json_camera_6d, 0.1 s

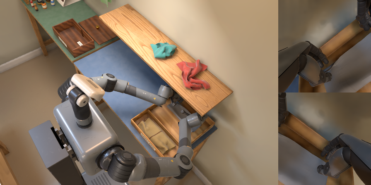R 378 175 1572, -3 47 88, 75 -58 33, 25, tips 17 26 124, 25 67 124, 6 67 124, -14 67 121. L 265 63 1646, 6 57 82, -83 48 -27, 24, tips 17 -26 123, 25 -67 125, 6 -67 125, -14 -68 121. Base. Camera 2259, 5 -57 -82
{"right": {"position": [0.378, 0.175, 1.572], "rotation": [-0.664, -0.668, 0.336, 0.747, -0.576, 0.333], "gripper": 0.025, "thumb": [0.017, 0.026, 0.124], "index": [0.025, 0.067, 0.124], "middle": [0.006, 0.067, 0.124], "ring": [-0.014, 0.067, 0.121]}, "left": {"position": [0.265, 0.063, 1.646], "rotation": [0.551, 0.666, -0.502, -0.832, 0.483, -0.272], "gripper": 0.024, "thumb": [0.017, -0.026, 0.123], "index": [0.025, -0.067, 0.125], "middle": [0.006, -0.067, 0.125], "ring": [-0.014, -0.068, 0.121]}, "base": [0.000, 0.000, 0.000]}

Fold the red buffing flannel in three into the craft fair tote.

{"right": {"position": [0.379, 0.174, 1.572], "rotation": [-0.664, -0.668, 0.336, 0.747, -0.576, 0.332], "gripper": 0.025, "thumb": [0.017, 0.026, 0.124], "index": [0.026, 0.068, 0.125], "middle": [0.006, 0.068, 0.124], "ring": [-0.014, 0.067, 0.121]}, "left": {"position": [0.266, 0.063, 1.646], "rotation": [0.551, 0.666, -0.503, -0.832, 0.483, -0.272], "gripper": 0.024, "thumb": [0.017, -0.026, 0.123], "index": [0.026, -0.068, 0.125], "middle": [0.006, -0.068, 0.125], "ring": [-0.014, -0.067, 0.121]}, "base": [0.000, 0.000, 0.000]}
